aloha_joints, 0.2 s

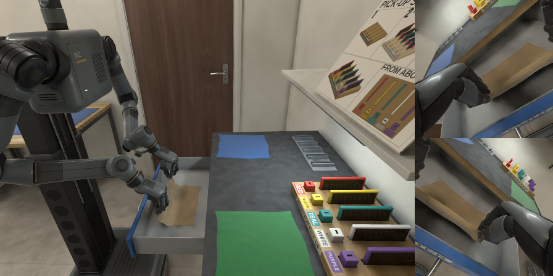R joints -30 26 -38 113 -27 -46 51, 337 -165 770, 0 0 -100, 100 -1 0, 0, tips 17 40 124, 24 53 125, 6 53 125, -13 47 121. L joints 1 32 -72 106 -26 -67 84, 342 35 769, -1 0 -100, -100 0 1, 0, tips 15 -37 124, 24 -49 124, 6 -50 126, -13 -48 121. Torso joints 759. Base. Camera 577 -812 1379, -6 89 -45, 100 4 -5
[0.021, 0.557, -1.254, 1.843, -0.461, -1.178, 1.469, 0.00, 0.015, -0.037, 0.124, 0.024, -0.049, 0.124, 0.006, -0.050, 0.126, -0.013, -0.048, 0.121, -0.524, 0.454, -0.655, 1.966, -0.465, -0.802, 0.893, 0.00, 0.017, 0.040, 0.124, 0.024, 0.053, 0.125, 0.006, 0.053, 0.125, -0.013, 0.047, 0.121, 0.759, 0.000, 0.000, 0.000]

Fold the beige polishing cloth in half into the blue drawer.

[0.018, 0.558, -1.256, 1.842, -0.465, -1.177, 1.472, 0.00, 0.022, -0.074, 0.106, 0.022, -0.028, 0.114, 0.006, -0.038, 0.119, -0.013, -0.048, 0.121, -0.527, 0.454, -0.653, 1.965, -0.468, -0.800, 0.894, 0.00, 0.022, 0.076, 0.105, 0.022, 0.032, 0.115, 0.006, 0.041, 0.119, -0.013, 0.048, 0.121, 0.759, 0.000, 0.000, 0.000]
